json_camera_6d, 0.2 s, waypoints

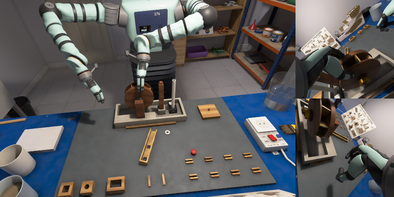R -231 10 775, 8 75 66, 63 48 -62, 21, tips 13 16 91, 14 62 91, 5 37 62. L -39 -57 766, -8 80 59, -8 -60 80, 45, tips 12 -10 104, 18 -67 105, 3 -68 105. Base. Camera 650, -7 -75 -66
{"right": {"position": [-0.231, 0.010, 0.775], "rotation": [0.774, -0.460, 0.435, 0.628, 0.475, -0.616], "gripper": 0.021, "thumb": [0.013, 0.016, 0.091], "index": [0.014, 0.062, 0.091], "middle": [0.005, 0.037, 0.062]}, "left": {"position": [-0.039, -0.057, 0.766], "rotation": [-0.994, -0.019, -0.108, -0.075, -0.599, 0.797], "gripper": 0.045, "thumb": [0.012, -0.010, 0.104], "index": [0.018, -0.067, 0.105], "middle": [0.003, -0.068, 0.105]}, "base": [0.000, 0.000, 0.000]}

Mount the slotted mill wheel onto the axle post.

{"right": {"position": [-0.231, 0.010, 0.775], "rotation": [0.771, -0.457, 0.443, 0.633, 0.475, -0.612], "gripper": 0.021, "thumb": [0.013, 0.015, 0.092], "index": [0.014, 0.062, 0.091], "middle": [0.005, 0.037, 0.062]}, "left": {"position": [-0.036, -0.048, 0.755], "rotation": [-0.991, -0.047, -0.128, -0.075, -0.596, 0.799], "gripper": 0.031, "thumb": [0.016, -0.046, 0.094], "index": [0.017, -0.046, 0.100], "middle": [0.004, -0.058, 0.103]}, "base": [0.000, 0.000, 0.000]}
